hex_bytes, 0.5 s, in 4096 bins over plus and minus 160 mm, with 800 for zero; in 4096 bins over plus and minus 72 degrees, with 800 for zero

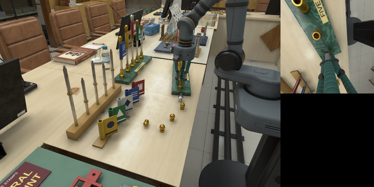R 213 476 904, 0 100 0, 99 0 16, 20. Base. Camera 535, 0 52 86, 100 0 0

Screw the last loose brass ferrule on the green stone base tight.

7FA7FF80380B800E33E8B800800800
